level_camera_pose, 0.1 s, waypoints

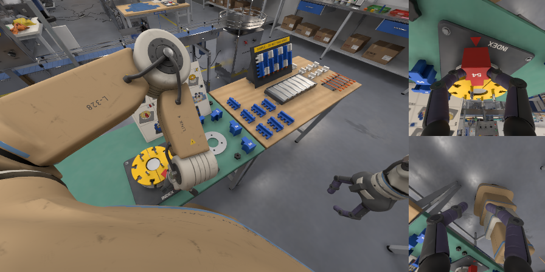R 414 471 87, 0 100 1, -15 1 -99, 34, tips 0 -25 146, 0 25 146. L -130 542 177, -33 91 23, -57 0 -82, 32, tips 0 24 145, 0 -24 146. Base. Head 17 54. Camera 622, 0 81 58, 100 0 0
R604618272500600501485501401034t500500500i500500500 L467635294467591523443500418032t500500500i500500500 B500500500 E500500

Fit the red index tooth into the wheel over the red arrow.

R604618272499600500484500401033 L468635294466591523443500418018t500498499i500504499 E498500
